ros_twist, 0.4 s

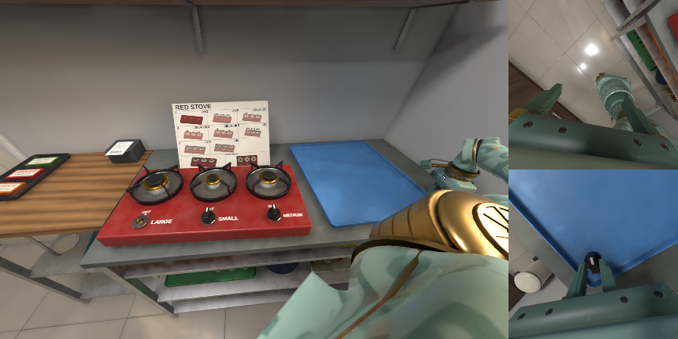R 20 -797 42, 0 0 -100, 56 -83 0, 23. L 357 354 283, 0 0 -100, 0 -100 0, 110. Base. Head -41 40. Camera 133 -56 519, 58 -50 -64, -65 -76 0

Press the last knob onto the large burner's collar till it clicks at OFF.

right_twist: {linear: {x: 0.001, y: 0.000, z: -0.023}, angular: {x: 0.00, y: 0.00, z: 0.00}}
right_gripper: {position: 0.023}
left_twist: {linear: {x: 0.000, y: 0.000, z: 0.000}, angular: {x: 0.00, y: 0.00, z: 0.00}}
left_gripper: {position: 0.110}
cmd_vel: {linear: {x: 0.000, y: 0.000}, angular: {z: 0.000}}
head: {pan: 0.00, tilt: 0.00}
